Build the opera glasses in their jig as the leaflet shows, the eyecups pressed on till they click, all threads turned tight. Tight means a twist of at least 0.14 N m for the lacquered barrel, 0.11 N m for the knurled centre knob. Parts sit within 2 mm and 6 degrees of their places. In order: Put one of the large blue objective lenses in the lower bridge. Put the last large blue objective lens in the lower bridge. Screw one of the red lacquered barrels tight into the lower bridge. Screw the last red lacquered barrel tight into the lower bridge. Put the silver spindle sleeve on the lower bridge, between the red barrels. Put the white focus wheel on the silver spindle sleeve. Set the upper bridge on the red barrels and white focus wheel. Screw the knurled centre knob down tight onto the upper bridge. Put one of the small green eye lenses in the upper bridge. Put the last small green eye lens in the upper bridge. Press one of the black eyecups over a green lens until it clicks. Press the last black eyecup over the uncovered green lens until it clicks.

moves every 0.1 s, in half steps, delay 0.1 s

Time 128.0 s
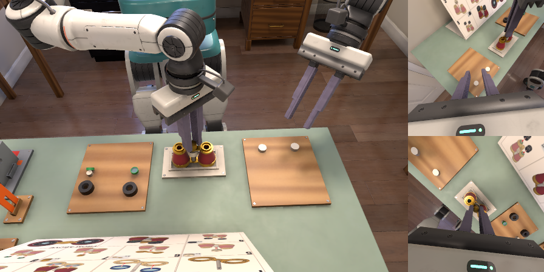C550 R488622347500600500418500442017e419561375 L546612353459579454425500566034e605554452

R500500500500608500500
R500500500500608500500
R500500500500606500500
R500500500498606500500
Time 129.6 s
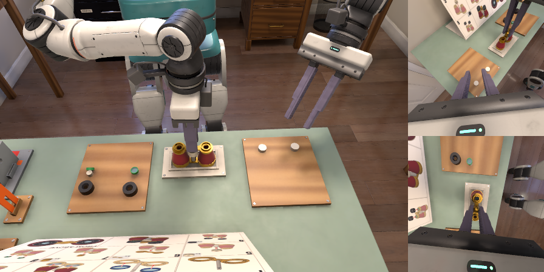C550 R489622347500600500503500600017e421569377 L546612353459579454425500566034e605554452

hold
hold
hold
R500500500500492500500
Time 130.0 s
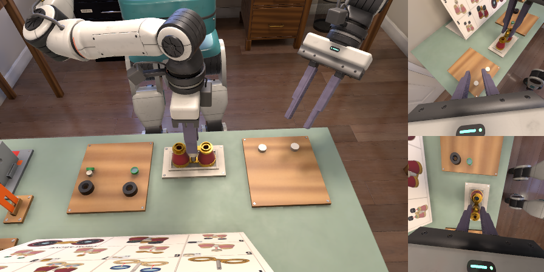C550 R489622347500600500503500600026e421569377 L546612353459579454425500566034e605554452

R500498500500454500500
R500498500500412500500
R500498500500394500500
R500500500500392500500
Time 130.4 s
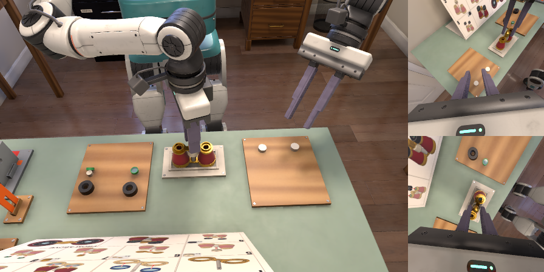C550 R489622347500600500459500591026e421568377 L546612353459579454425500566034e605554452

R500500500500392500500
R500500500500390500500
R500500500500390500500
R500500500500392500500
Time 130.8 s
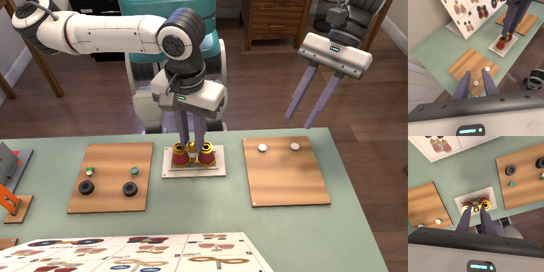C550 R489622347500600500405500531026e420564376 L546612353459579454425500566034e605554452

R500498500500392500500
R500500500500390500500e500496498
R500500498500390500500
R500500500500392500500
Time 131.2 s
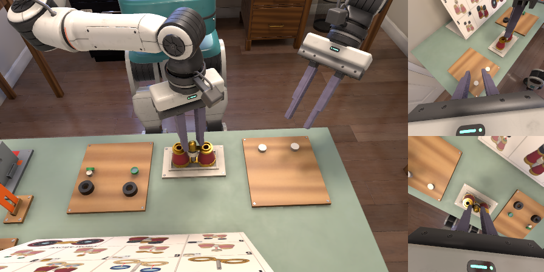C550 R489622347500600500413500450026e419562375 L546612353459579454425500566034e605554452

R500500500500392500500
R500500500500390500500
R500500500500390500500
R500500500500392500500
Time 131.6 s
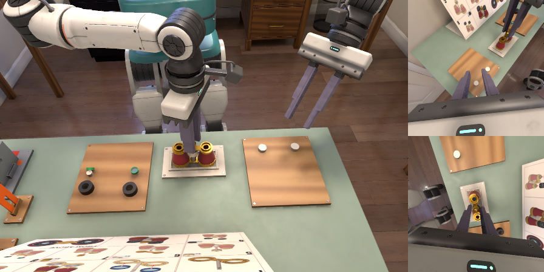C550 R489622347500600500468500405026e419560375 L546612353459579454425500566034e605554452

R500500500500392500500
R500500500500390500500
R500500500500390500500
R500500500500392502500
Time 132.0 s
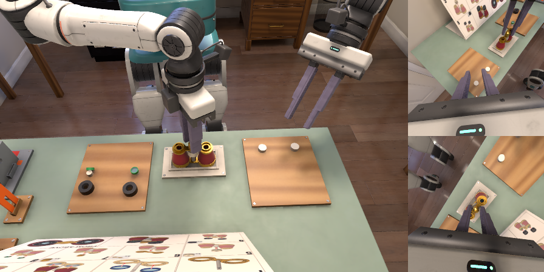C550 R489622347500600499549499413026e418558374 L546612353459579454425500566034e605554452

R500500500500392502500
R502500501500390500500
R500500500500390500500
R498500500500392500500
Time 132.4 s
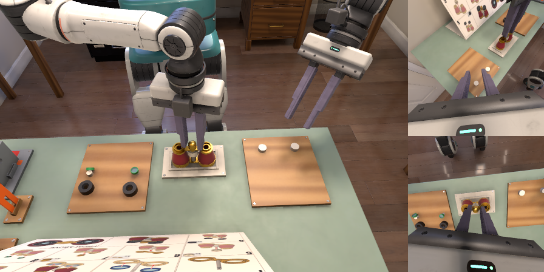C550 R489622347500600500597500478026e419556374 L546612353459579454425500566034e605554452

R500500500500392500500
R500500500500394500500
R500500500500404502500
R500502500500420502500
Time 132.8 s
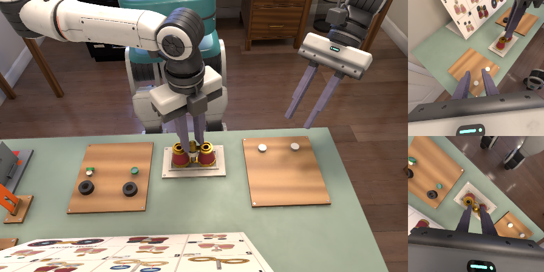C550 R488622347500600500577500563026e418555374 L546612353459579454425500566034e605554452

R502502500500454500500
hold
R500500500500498500500
R500500500500500500474
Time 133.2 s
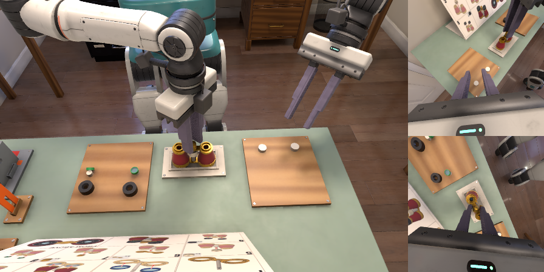C550 R489622347500600500556500583026e419554374 L546612353459579454425500566034e605554452

hold
hold
hold
R498500500500508500500
R498500500500544500500e500508500
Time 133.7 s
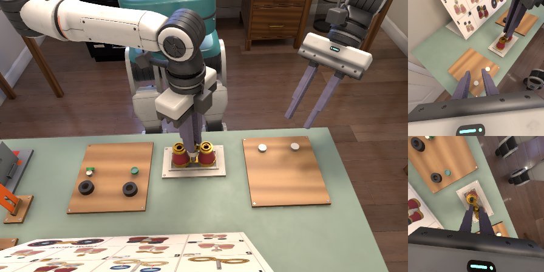C550 R489622347500600500556500583017e419554374 L546612353459579454425500566034e605554452

R500500500500586500500
R500500502500604500500
R500500502500606500500
R500500502500606500500
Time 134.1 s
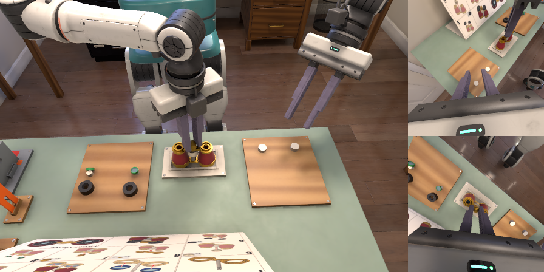C550 R489622347500600499591500542017e419556374 L546612353459579454425500566034e605554452

R500500502502606500500
R500500502502606500500
R500500500500608500500
R500500500500608500500e502512501
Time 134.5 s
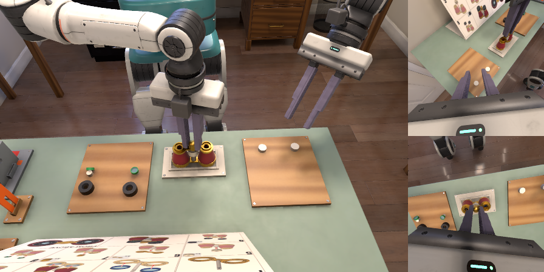C550 R489622347500600500593500463017e419557374 L546612353459579454425500566034e605554452

R500500500500606500500
R500500500500606500500
R500500500500608500500
R500500500500608500500
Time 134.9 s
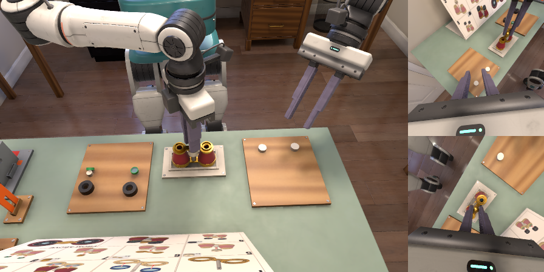C550 R488622347500600500537500407017e419558375 L546612353459579454425500566034e605554452

R502500500500606500500
R502500500500606500500
R500500500500608498500e499516502
R500500500498608499500
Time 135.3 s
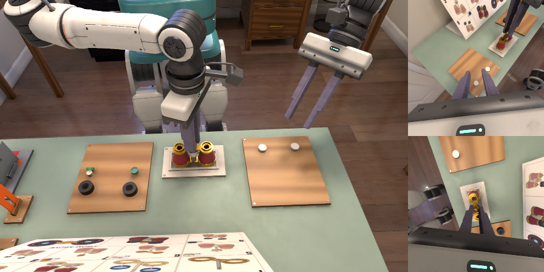C550 R488622347499600500457500410017e420560375 L546612353459579454425500566034e605554452

R502500500500606500500
R502500500500606500500
R502500500500608500500
R500500500500608498500
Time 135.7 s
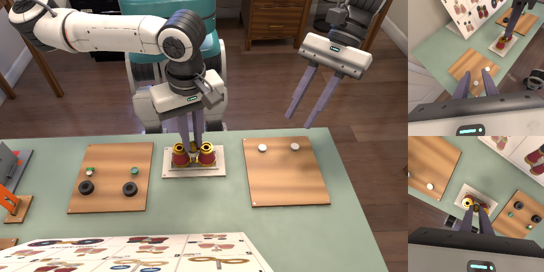C550 R489622347500600500405500470017e420563375 L546612353459579454425500566034e605554452

R500500500500606498500
R500500500500606500500
R500500500500608500500
R500500500500608500500
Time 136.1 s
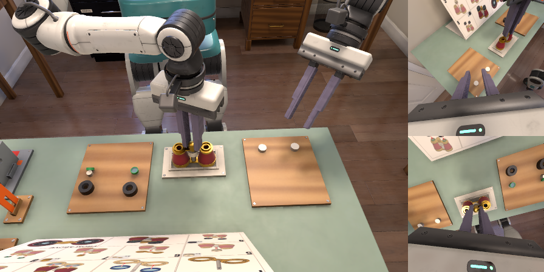C550 R489622347500600500413500549017e420565376 L546612353459579454425500566034e605554452

R500500500500606500500e508522506
R500500500500606500500
R500500500500600500500
R500500500500562500500
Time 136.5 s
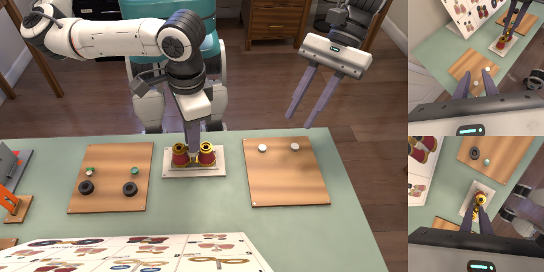C550 R489622347500600500476500597017e421569377 L546612353459579454425500566034e605554452

hold
hold
R500500500500500500500
hold
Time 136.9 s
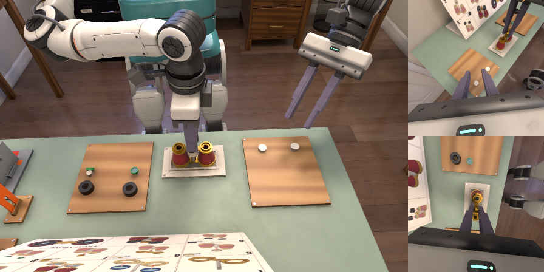C550 R489622347500600500503500600017e422570377 L546612353459579454425500566034e605554452

R500500500500500500510
R500500500500500500509
hold
hold
R500500500500492500500
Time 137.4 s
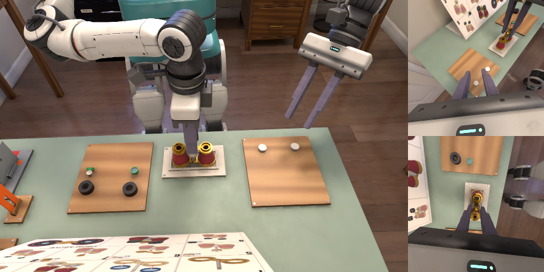C550 R489622347500600500503500600026e422570377 L546612353459579454425500566034e605554452

R500498500500454500500
R500498500500414500500
R500498500500394500500
R500498500500390500500
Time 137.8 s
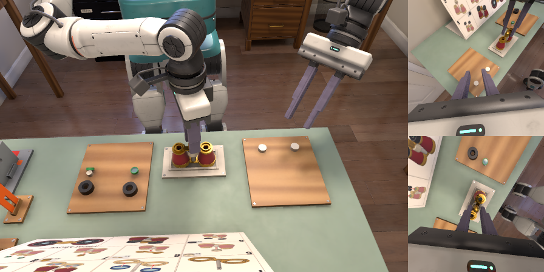C550 R489622347500600500469500595026e421568377 L546612353459579454425500566034e605554452

R500500500500392500500
R500500500500392500500
R500500500500390500500
R500500500500390500500
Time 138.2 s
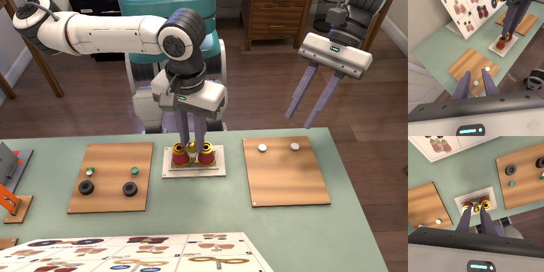C550 R489622347500600500405500531026e420565376 L546612353459579454425500566034e605554452

R500500500500392500500
R500500500500392500500
R500500500500392500500
R500500500500390500500
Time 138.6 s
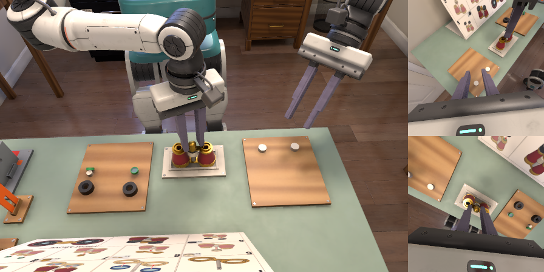C550 R489622347500600499413500451026e419562375 L546612353459579454425500566034e605554452

R500500500502390500500
R498500499500392500500
R500498500500392500500e500500500
R500500500500390500500
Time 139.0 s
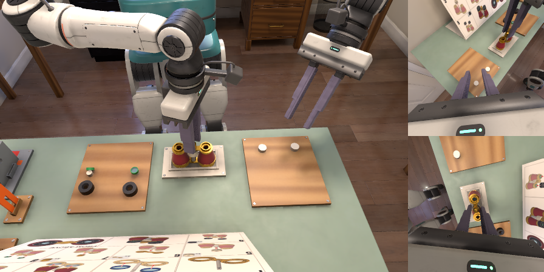C550 R488622347500600500478500403026e419559375 L546612353459579454425500566034e605554452

R500502500500390500500
R500500498500392500500
R500500500500392500500
R500498502500390500500
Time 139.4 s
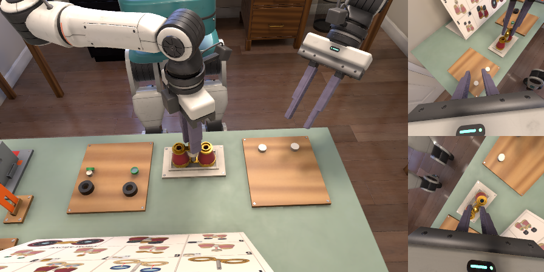C550 R489622347500600500557500418026e419558375 L546612353459579454425500566034e605554452

R500498500500390500500
R500500500500392500500
R500502500500392500500
R500500500500390502500
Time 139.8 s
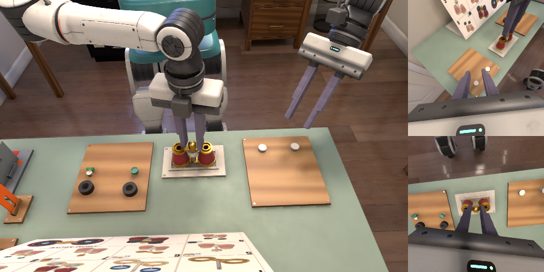C550 R489622347501600500597499477026e418557374 L546612353459579454425500566034e605554452

R500500500500390502500
R500500500500394500500
R500502500500404500500
R500502500500422500500
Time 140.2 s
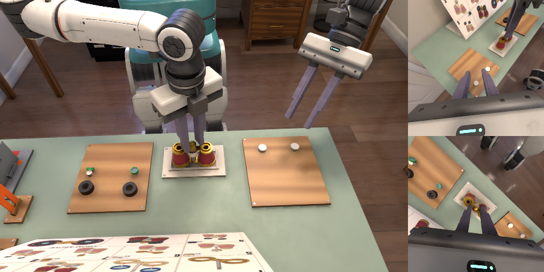C550 R489622347500600500577500563026e419555374 L546612353459579454425500566034e605554452

R500500500500454500500
R500500500
hold
R500500500500500500474
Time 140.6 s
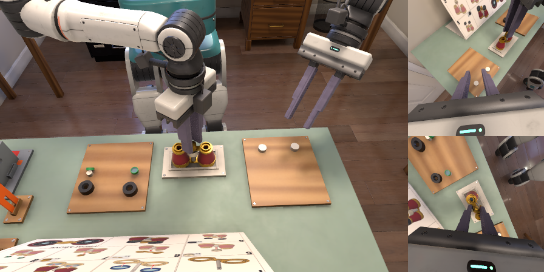C550 R489622347500600500556500583026e419555374 L546612353459579454425500566034e605554452

R500500500
hold
hold
hold
hold
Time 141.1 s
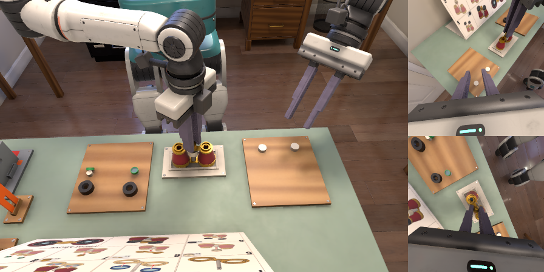C550 R489622347500600500556500583016e419555374 L546612353459579454425500566034e605554452

R500500500500508500500
R500500500500546500500
R500500500500586500500
R500500500500602500500
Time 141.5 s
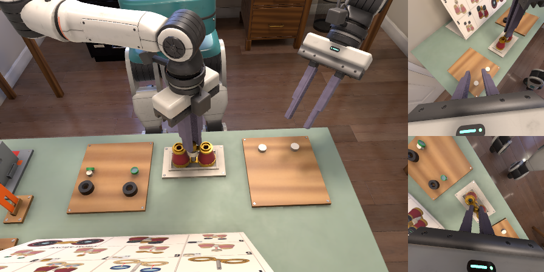C550 R489622347500600500574500567016e419555374 L546612353459579454425500566034e605554452

R500500500500606500500e500514502
R500500500500606500500
R500500502500606500500
R500500502500606500500
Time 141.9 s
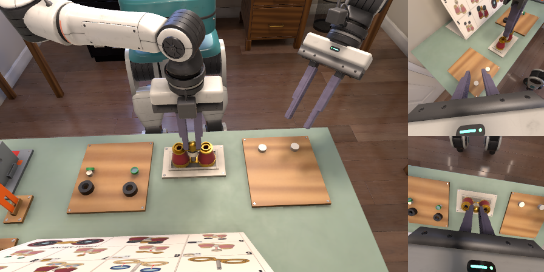C550 R488622347500600500600500493016e419557374 L546612353459579454425500566034e605553452

R500500500500608500500
R500500500500608500500
R500500500500606500500
R500500500500606500500
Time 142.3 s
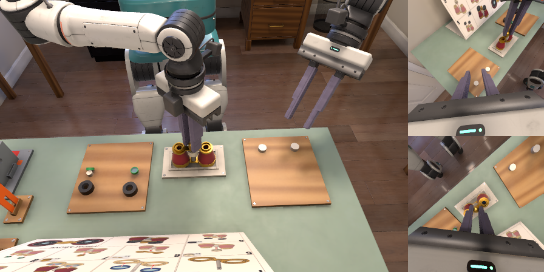C550 R488622347500600500570500429016e419558375 L546612353459579454425500566034e605553452

R500500500500606500500
R500500502500606500500
R500500502500608500500
R500500500500608500500
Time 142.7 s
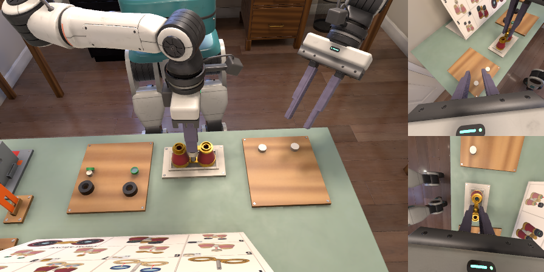C550 R489622347500600500488500401017e419559375 L546612353459579454425500566034e605553452

R500500500502608500500
R500500500500608500500
R500500500500608500500
R500500500500608500500e503516503
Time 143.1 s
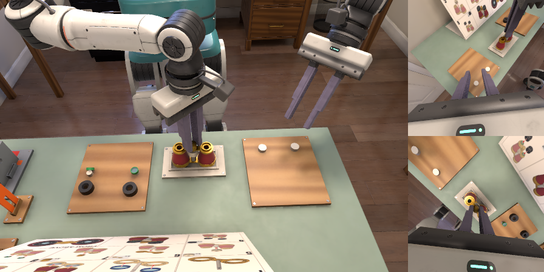C550 R489622347500600500419500441017e419561375 L546612353459579454425500566034e605553452

R500500500500608500500
R500500500500608500500
R500500500500608500500
R500500500500608500500
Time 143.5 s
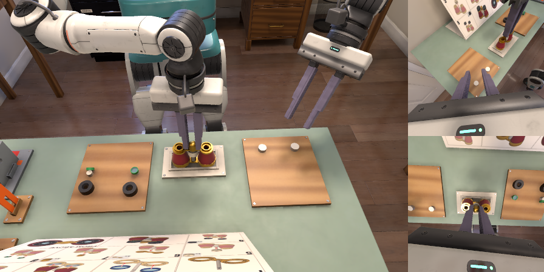C550 R489622347500600500402500518016e420564376 L546612353459579454425500566034e605554452

R500500500500608500500
R500500500500608500500
R500500500500602500500
R500500500500564500500
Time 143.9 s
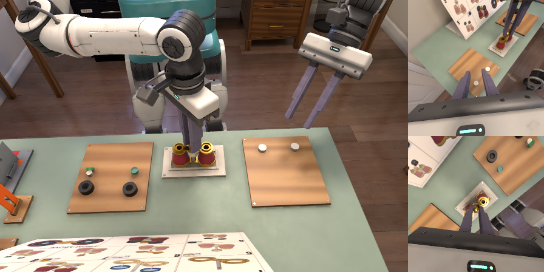C550 R489622347500600500445500583017e420566376 L546612353459579454425500566034e605554452

R500500500500524500500
hold
hold
R500500500500500500510
R500500500500500500509
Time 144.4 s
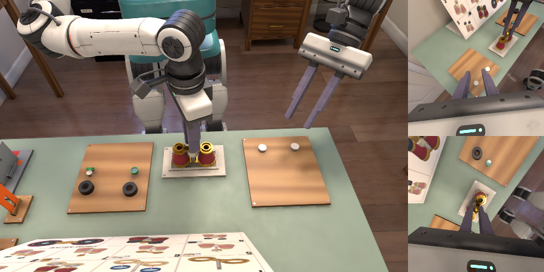C550 R489622347500600500462500592017e420567376 L546612353459579454425500566034e605554452

hold
hold
R500498500
R498486499500498502500
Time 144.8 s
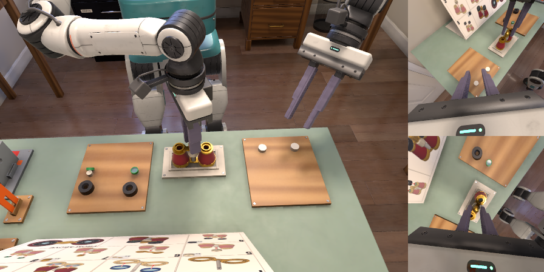C550 R489622347500600500462500592026e420567376 L546612353459579454425500566034e605554452

R493472497499492504500
R483470496494478510500
R472478492491466514500e492468492
R462488486488456519503e481456490
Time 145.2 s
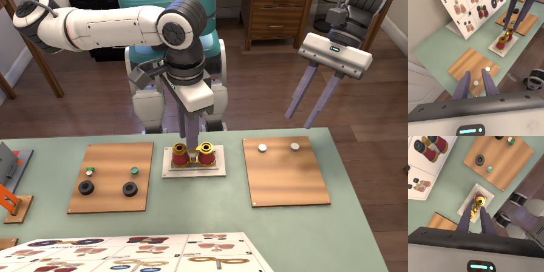C550 R487618346496600498454500589026e421564376 L546612353459579454425500566034e605554452

R455494484485448522500e473458492
R451498485480446521500e461468493
R454498486479446517500e454482494 Le500496500
R453498484479446515500
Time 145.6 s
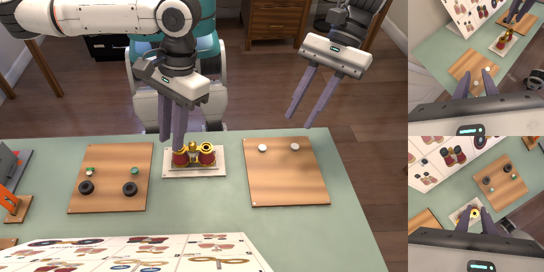C550 R476616343484596479421501562029e415555374 L546612353459579454425500566034e605554452

R453496484476446514500
R451498485474446512500
R453498482473446508500
R453500484472446504500
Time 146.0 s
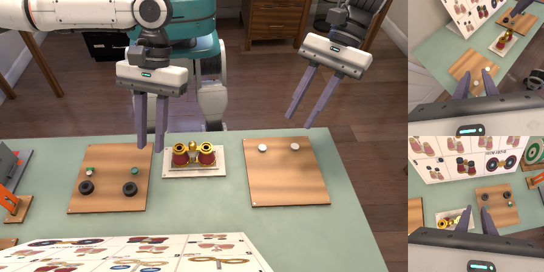C550 R465615339489589455403500524029e400553374 L546612353459579454425500566034e605553452

R456504486474446502500
R462518488478454501500
R469530491484466500500
R483532496491480498500
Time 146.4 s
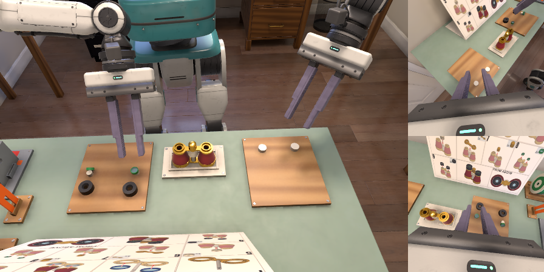C550 R457617336506579439401500489029e378553380 L546612353459579454425500566034e605553452

R494528499496492499500
R500518500
R500508498
hold
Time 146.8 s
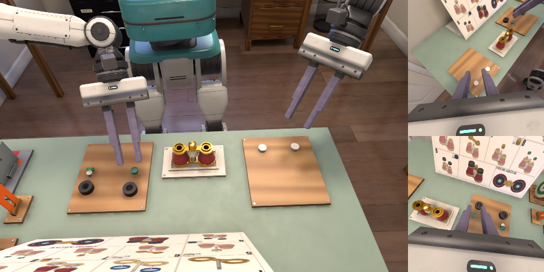C550 R455622336513576436402500480029e372557383 L546612353459579454425500566034e605553452

hold
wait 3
R500512500
R500524502
R500530500e502508500
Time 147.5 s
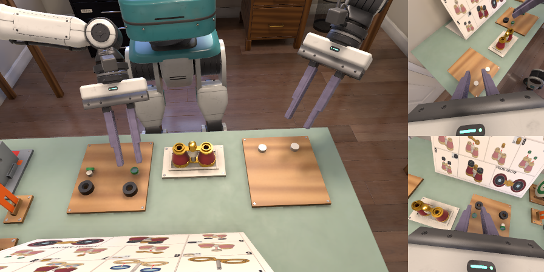C550 R455624335513576436402500480029e373557383 L546612353459579454425500566034e605553452

R500530500
R500526500
R500520502
R502510500
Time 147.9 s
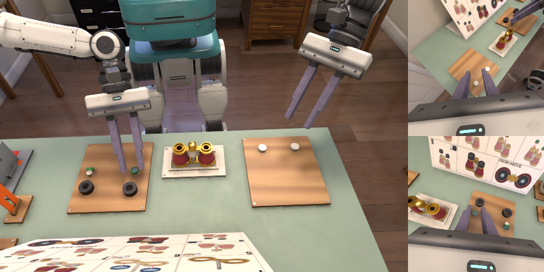C550 R455630336513576437402500480029e373560383 L546612353459579454425500566034e605553452

hold
hold
R500500500500498500486
hold
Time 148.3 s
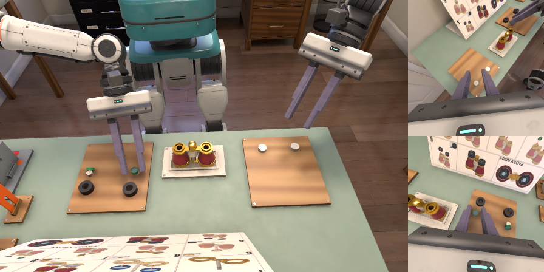C550 R455632336513576436402500480029e374561383 L546612353459579454425500566034e605553452

hold
hold
hold
hold
